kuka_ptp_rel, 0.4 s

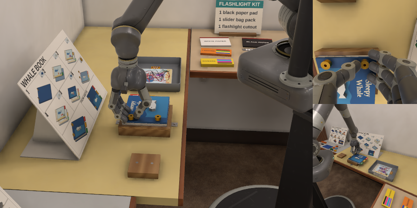R joints -55 39 4 107 -15 40 5, 340 446 78, -1 0 -100, 70 71 -1, 16, tips 0 -21 176, 30 15 177, 0 19 178, -30 16 177. Torso joints 758. Base. Camera -636 1039 804, 69 -50 -52, -59 -81 -1

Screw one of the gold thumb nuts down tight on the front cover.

PTP_REL {A1 -9.86, A2 0.11, A3 -12.19, A4 0.23, A5 13.45, A6 0.47, A7 39.79}
GRIP(1.2)
SET_thumb({thumb_x 0.0, thumb_y -1.1, thumb_z 0.0})
SET_middle({middle_x 0.0, middle_y 1.3, middle_z 0.3})
